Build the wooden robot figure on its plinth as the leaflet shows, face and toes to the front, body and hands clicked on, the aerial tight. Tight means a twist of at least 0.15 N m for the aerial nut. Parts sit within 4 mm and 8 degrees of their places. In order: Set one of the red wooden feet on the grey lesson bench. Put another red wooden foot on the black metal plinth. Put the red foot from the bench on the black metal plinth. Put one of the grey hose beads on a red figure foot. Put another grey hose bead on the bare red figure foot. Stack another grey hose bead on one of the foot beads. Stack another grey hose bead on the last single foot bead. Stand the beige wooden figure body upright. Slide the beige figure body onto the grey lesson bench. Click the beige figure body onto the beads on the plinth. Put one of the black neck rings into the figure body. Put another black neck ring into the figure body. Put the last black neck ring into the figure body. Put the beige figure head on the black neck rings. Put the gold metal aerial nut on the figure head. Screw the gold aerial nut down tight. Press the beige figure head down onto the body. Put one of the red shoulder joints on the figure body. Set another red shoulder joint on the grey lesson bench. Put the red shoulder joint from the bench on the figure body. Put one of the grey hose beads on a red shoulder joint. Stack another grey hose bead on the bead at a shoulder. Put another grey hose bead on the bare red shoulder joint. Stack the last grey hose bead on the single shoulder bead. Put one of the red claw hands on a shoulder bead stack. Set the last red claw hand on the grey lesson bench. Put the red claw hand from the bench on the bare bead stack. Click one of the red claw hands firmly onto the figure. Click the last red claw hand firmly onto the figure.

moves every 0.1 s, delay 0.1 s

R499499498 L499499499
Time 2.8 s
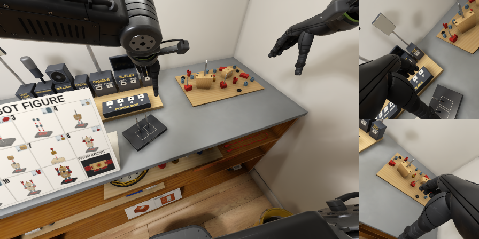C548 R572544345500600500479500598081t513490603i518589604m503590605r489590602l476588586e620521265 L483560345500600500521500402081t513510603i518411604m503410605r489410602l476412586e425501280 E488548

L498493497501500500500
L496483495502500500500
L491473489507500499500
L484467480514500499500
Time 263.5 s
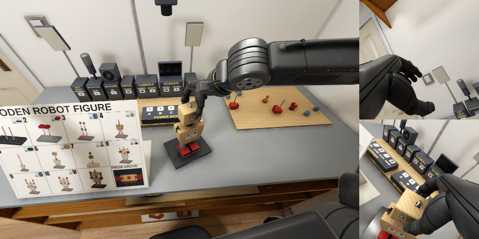C548 R510573330478597489460501591050t513507604i520570605m506570606r491535548l481534544e604528300 L392541314502559580526577442050t513492604i517429606m503430605r489429602l477428592e379569201 E488548

R501498499m499500500l501498503
R501491499r501499503l501499502
R501483499
R501478499r500500502l500500501
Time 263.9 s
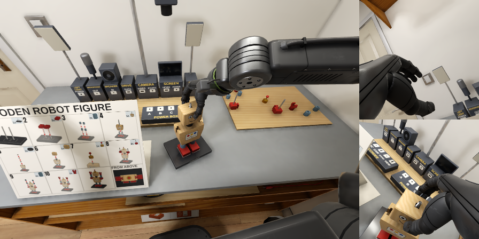C548 R510572330478597489460501591049t513508604i520570605m505570606r492533553l482532548e604527300 L392541314502559580526577442050t513492604i517429606m503430605r489429602l477428592e379569201 E488548

R500478499r500500502l500500501
R500484499l500500501
hold
R501497499l500500501
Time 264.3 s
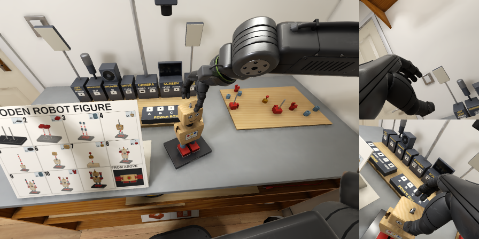C548 R510565330478597489460501592049t513508604i520570605m505570606r492533555l482532549e604525299 L392541314502559580526577442050t513492604i517429606m503430605r489429602l477428592e379569201 E488548

hold
Rl500501501
hold
R503494500t500505500i499495500m500495500
R506485502500501500500
R517483509500505500500t500505500i500495500m500495500
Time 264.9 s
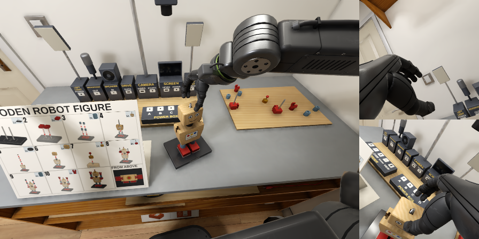C548 R510565330478597489460501591047t513509605i520569605m505569606r492533555l482533550e604525299 L392541314502559580526577442050t513492604i517429606m503430605r489429602l477428592e379569201 E488548

R532489518500512500500t500504500i500496500m500496500
R546501525500517500500t500505500m500497499l500500499e522515481
R554512530500520500500t500501500i500499500m500499500l500499500e525520478
R557520531500521500500t500504499i500498499m500497499
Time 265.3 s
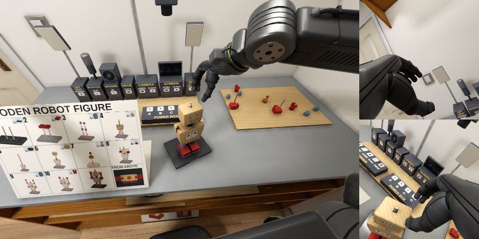C548 R518561335477597491469501595035t513515605i520563605m505563605r492533555l482533550e609527295 L392542314502559580526577442050t513492604i517429606m503430605r489429602l477428592e379569201 E488548

R557523532501522500500t499500500i501500500m501500500
R556525532501522500500i500501500m500501500
R556525532501522499500t500499500l500501500
R556525531500522499500
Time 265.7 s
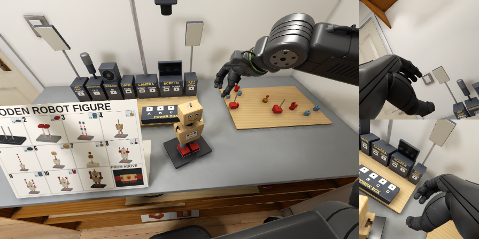C548 R536567346474597497493501600033t512516604i520562605m505562605r492533555l482532550e616535288 L392541314502559580526577442050t513492604i517429606m503430605r489429602l477428592e378569202 E488548

R556524531500522499500
R556525532500522500500
R556525532501523500500e505509492
R556525532501523499500
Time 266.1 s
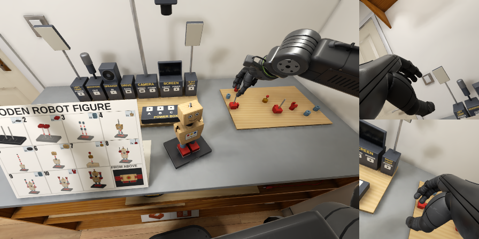C548 R555575357475597503517501599034t513516604i520563605m505563605r492533555l482533550e620541283 L392541314502559580526577442050t513492604i517429606m503430605r489429602l477428592e378569202 E488548

R556524531501523499500
R556524531501522499500
R556524532501522499500
R555524532501522499500
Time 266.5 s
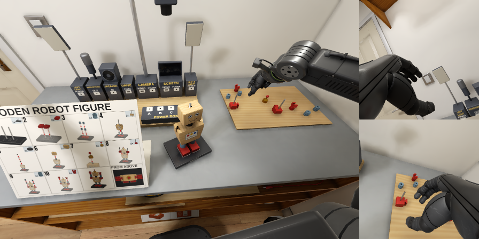C548 R573584368476597509541501591034t513516604i520563605m505563605r492533555l482533550e621544282 L392541314502559580526577442050t513492604i517429606m503430605r489429602l477428592e378569202 E488548

R555524532501522499500
R555524532501522499500
R555524532501522499500e489498519
R555524532501522499500e486497523
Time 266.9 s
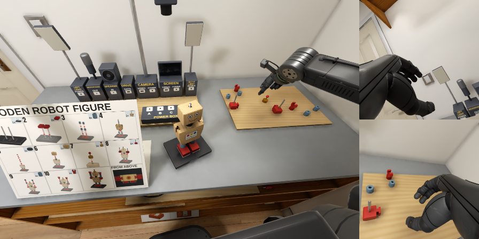C548 R591592378479597515562501578034t513516604i520563605m505563605r492533555l482533550e619545285 L392541314502559580526577442050t513492604i517429606m503430605r489429602l477428592e378569202 E488548

R555525532501522499500e482496527
R552528530501522499500
R547532528502522499500
R537535522502519499500e478516530
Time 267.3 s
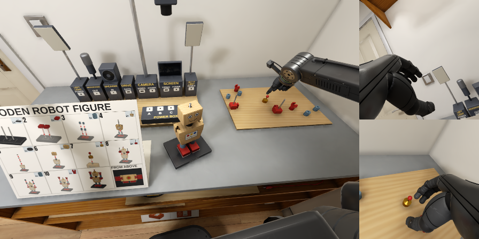C548 R609600389484597519579501561034t513516604i520563605m505563605r492533555l482533550e614544293 L392541314502559580526577442050t513492604i517429606m503430605r489429602l477428592e378569201 E488548

R524534514501514499500
R512526506501508499500
R504515501
R501506500
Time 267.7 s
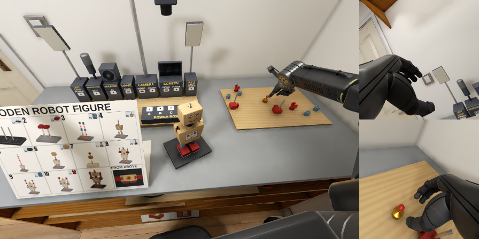C548 R620612395488597522589501546034t513516604i520563605m505563605r492533555l482533550e608549301 L392541314502559580526577442050t513492604i517429606m503430605r489429602l477428592e378569201 E488548

hold
hold
hold
hold
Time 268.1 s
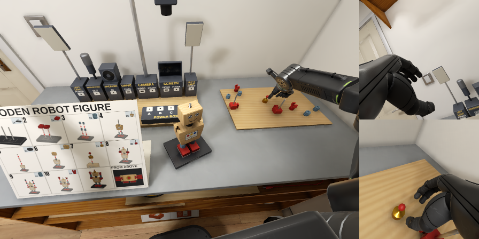C548 R620613395488597523589500545034t513516604i520563605m505563605r492533555l482533550e608549301 L392541314502559580526577442050t513492604i517429606m503430605r489429602l477428592e378569201 E488548

hold
R499499499
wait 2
R496506504
R493513510
R491519512
R493520510
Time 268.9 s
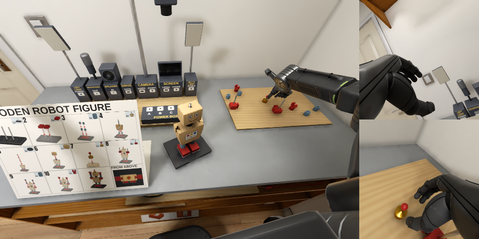C548 R619615397488597523589500545034t513516604i520563605m505563605r492533555l482533550e606550303 L392541314502559580526577442050t513492604i517429606m503430605r489429602l477428592e378569201 E488548

R495519505
R498517501
R500512499
R500506499
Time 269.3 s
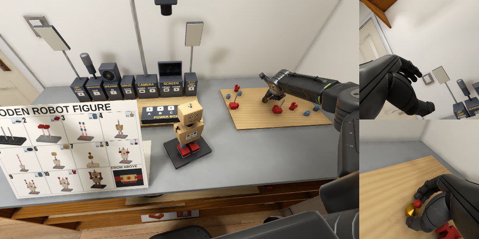C548 R617622399488597523589500545034t513516604i520563605m505563605r492533555l482533550e602554307 L392541314502559580526577442050t513492604i517429606m503430605r489429602l477428592e378569201 E488548

hold
hold
hold
Rt500502500i500498500m500497500
Rt500504500i500496500m500495500
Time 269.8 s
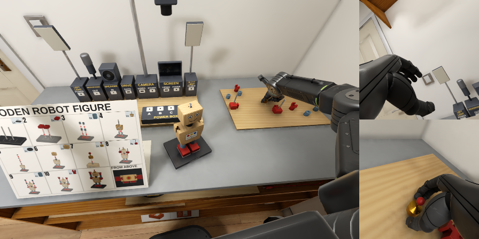C548 R617624399488597523589500545034t513516604i520563605m505563605r492533555l482533550e602555307 L392541314502559580526577442050t513492604i517429606m503430605r489429602l477428592e378569201 E488548

Rt500504500i500496500
Rt500504500i500496500m500495500
Rt500503500i500496500m500495500
Rt500503500i500496500m500495500
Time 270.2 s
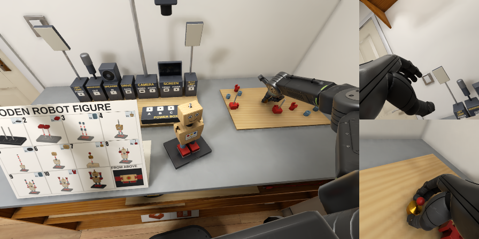C548 R617623399488597523589500545024t513521604i520558605m505557605r492533555l482533550e602555307 L392541314502559580526577442050t513492604i517429606m503430605r489429602l477428592e378569201 E488548

Rt500503500i500496500m500495500
Rt500499500i500500501m501500500
Rt500505499i500499500m500498499l500500499
Rt501510498i499496499m500496498r500500498l500500498
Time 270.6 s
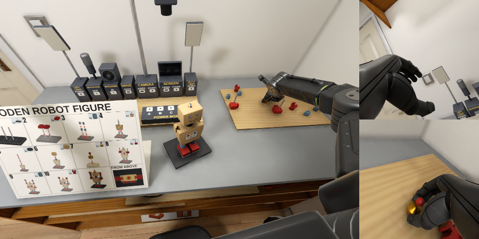C548 R617623399488597523589500545022t513521604i520556606m505555606r492533555l482533550e602555307 L392541314502559580526577442050t513492604i517429606m503430605r489429602l477428592e378569201 E488548

R500498499t501512497i499495498m500495498l501500498
R500491499t500508498i499496498m500496498r500500497l501500498
R499482499t500509498i500495499m500495499l501500498
R495470496500498500500r500500498
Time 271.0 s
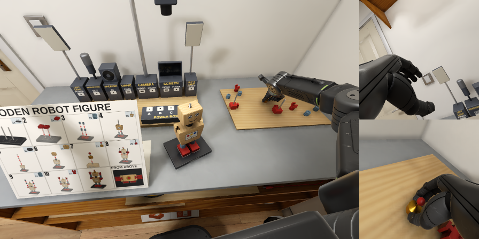C548 R617622399488597523589500545019t513523604i520556605m505554605r492533553l482533548e602554307 L392541314502559580526577442050t513492604i517429606m503430605r489429602l477428592e378569201 E488548

R488463492500494500500m500494498r500500498l500500498
R475463485500488500500t501510497i499494498r500500498e520478479
R462468479500482500500t501512497m499493497r500500498l500500498
R451476474500479500500t501513496r500500498
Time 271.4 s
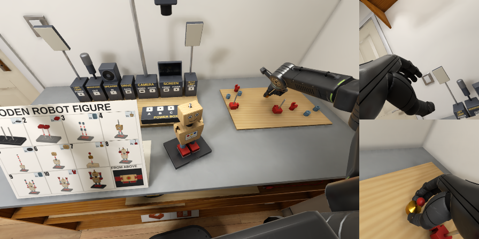C548 R612611397487597523586499552018t513523604i520555605m506553605r492533550l482533546e606549303 L392541314502559580526577442050t513492604i517429606m503430605r489429602l477428592e378569201 E488548

R446483471500477500500l500501498
R444487470499476501500r499501499
R444489470499476501500
R444490470499476501500
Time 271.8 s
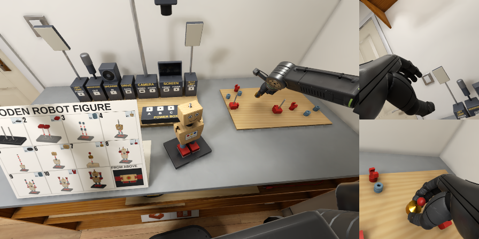C548 R595606388482597519570499572018t513524604i520555605m505553605r492534549l482534544e613546295 L392541314502559580526577442050t513492604i517429606m503430605r489429602l477428592e378569201 E488548

R443490470500476501500t501512497r500501499l500501499
R443489470500475501500e505498492
R443490469499475501500e502495496
R443490469499476501500
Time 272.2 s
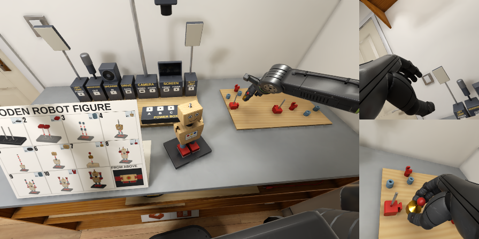C548 R576602379478597513548499588018t513524604i520555605m505553605r492535548l482535543e616546290 L392541314502559580526577442050t513492604i517429606m503430605r489429602l477428592e378569201 E488548

R443490469499476501500
R443490470500476500500
R443490470500475500500
R443490470499475501500r500501499
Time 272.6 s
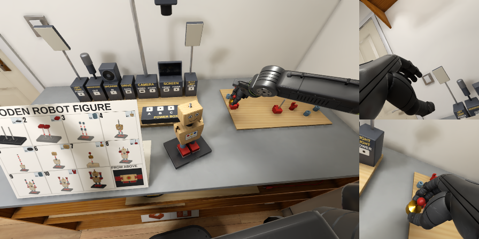C548 R557599369475597507523499597018t513524604i520555605m505553605r492535547l482535543e616545290 L392541314502559580526577442050t513492604i517429606m503430605r489429602l477428592e378569201 E488548

R443490470499476501500e491492512
R445490470499477501500e487489515
R447491471500478501500
R455492476500481500500
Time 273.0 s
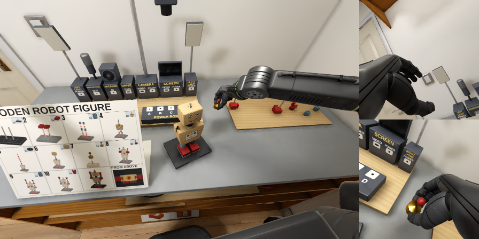C548 R539596360475597500497500600018t513524604i520555605m505553605r492535547l482535543e614543294 L392541314502559580526577442050t513492604i517429606m503430605r489429602l477428592e378569201 E488548

R465494481499485501500
R479496488499490500500
hold
hold
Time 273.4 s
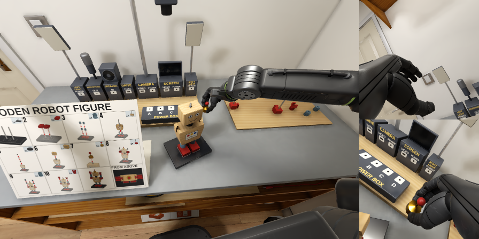C548 R528594354475597495480500598018t513524604i520555605m505553605r492535547l482535543e610540298 L392541314502559580526577442050t513492604i517429606m503430605r489429602l477428592e379569201 E488548

R500499499500500501500
hold
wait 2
R501499499 L500498499
R501495499t500513497r500501500e500494500 L501495499e500495500
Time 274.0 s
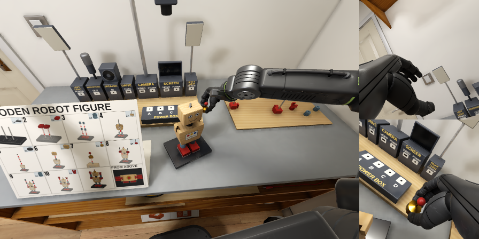C548 R527594354474597495480500598018t513524604i520555605m505553605r492535547l482535543e610540298 L392541314502559580526577442050t513492604i517429606m503430605r489429602l477428592e378569201 E488548

R501490499e500489500 L501490499e500490500
R501483499e499482501 L501484499e500484500
R500478499e499478501 L500478498e500478500
R500472499e499474500 L500472498e499473501
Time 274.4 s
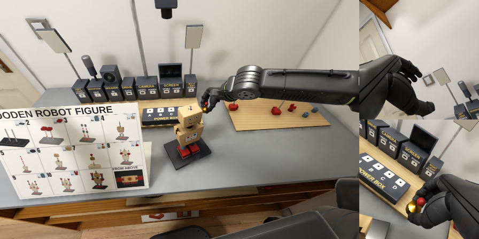C548 R527594354474597495480500598018t513524604i520555605m505553605r492536547l482535543e610541298 L392541314502559580526577442050t513492604i517429606m503430605r489429602l477428592e378570201 E488548

R500469499e500474500 L500469499e498471502
R501469499e500473500 L501469499e498471503
R501470499e500474500 L501470499e499472502
R501472499e500473500 L501472499e500473501
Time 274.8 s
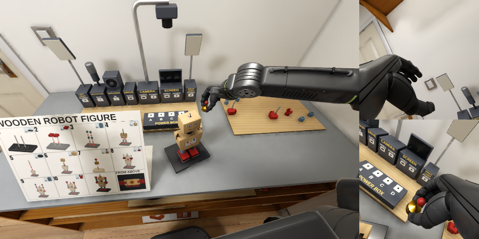C548 R527592354474597495480500598018t513524604i520555605m505553605r492536547l482535543e610541298 L392540314502560580526577442050t513492604i517429606m503430605r489429602l477428592e378569202 E488548

R501471499e500472500 L501471499e500471501
R501470499e499471501 L500470499e500471500
R500470499e499470501 L500470498e500470500
R500472499e499471501 L500472498e500472500
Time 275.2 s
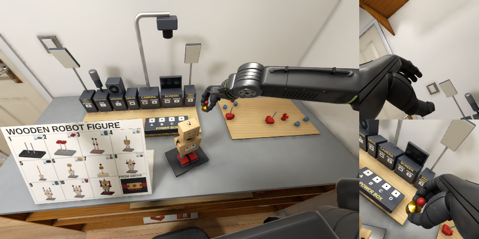C548 R527592354474597495480500598018t513524604i520555605m505553605r492536547l482535543e610541298 L392539314502559580526577442050t513492604i517429606m503430605r489429602l477428592e378569202 E488548

R500474499e499473501 L501474498e500473500
R501474499e500475500 L501474499e500474500
R501472499e500474500 L501473499e500473501
R501471499e500473500 L501471499e500472501
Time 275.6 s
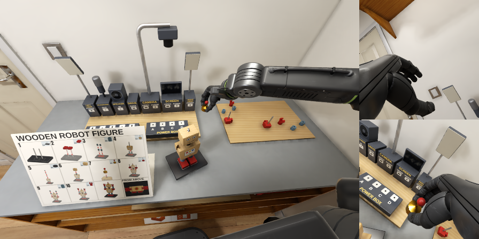C548 R527593354474597495480500598018t513524604i520555605m505553605r492536547l482535543e610541298 L392540314502559580526577442050t513492604i517429606m503430605r489429602l477428592e378569202 E488548

R501471499e499471501 L501471499e500471500
R501470499e499470501 L501469499e499469501
R501470499e499470501 L500470499e499470500
R500471499e499472501 L500471498e500471500
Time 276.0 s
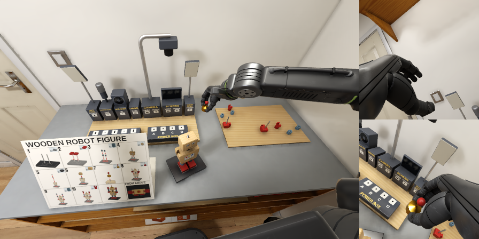C548 R527593354474597495480500598018t513524604i520555605m505553605r492536547l482535543e610541298 L392540314502559580526577442050t513492604i517429606m503430605r489429602l477428592e378569202 E488548

R500471499e499472501 L500472498e500472500
R500473499e499473501 L501473498e500473500
R501474498e500474500 L501474499e500474501
R501473498e500473500 L501473499e500473501
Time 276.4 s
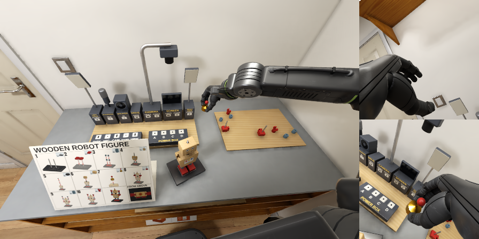C548 R527592354474597495480500598018t513524604i520555605m505553605r492536547l482535543e610540298 L392540314502559580526577442050t513492604i517429606m503430605r489429602l477428592e378569202 E488548

R501472499e500472501 L501472499e500472500
R501474499e499472501 L501474498e501472499
R501479499e499475502 L501478498e501476498
R500485499e499481501 L501484498e501482499
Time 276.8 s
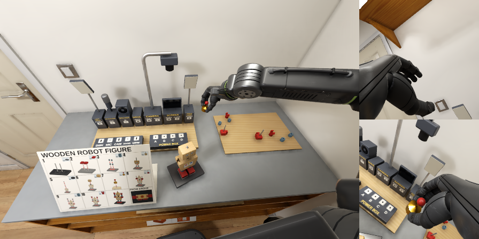C548 R527593354474597495480500598018t513524604i520555605m505553605r492536547l482535543e610541298 L392540314502559580526577442050t513492604i517429606m503430605r489429602l477428592e378570202 E488548

R500490499
hold
hold
Rt500513495i499495499 L500498499
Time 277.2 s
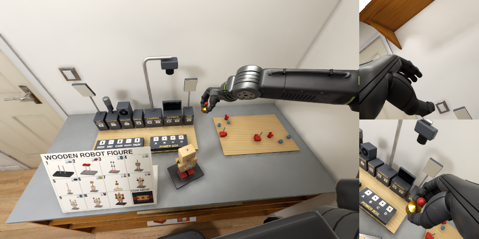C548 R527594354474597495480500598018t513524604i520555605m505553605r492536547l482535543e610540298 L392541314502559580526577442050t513492604i517429606m503430605r489429602l477428592e379569201 E488548

R501499498
R501499498
hold
R499501497500499500500 L501499499
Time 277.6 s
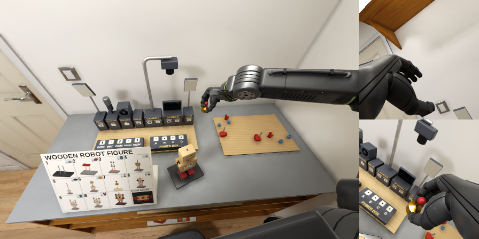C548 R527594353474597495480500598018t513524603i520556605m505553605r492536547l482535543e610540298 L392541314502559580526577442050t513492604i517429606m503430605r489429602l477428592e378569201 E488548

R496507493501495499500
R490516487501491499500
R484527480501485498500
R479535473502481498500
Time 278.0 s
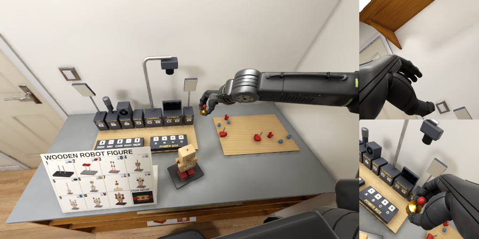C548 R525597351476597494474500597018t513524603i520556605m505553605r492536547l482535543e610540298 L392541314502559580526577442050t513492604i517429606m503430605r489429602l477428592e378569201 E488548

R476541469502478497500
R475542468503478497500
R475542468502478498500e482512518
R476539470502479498500e484512517
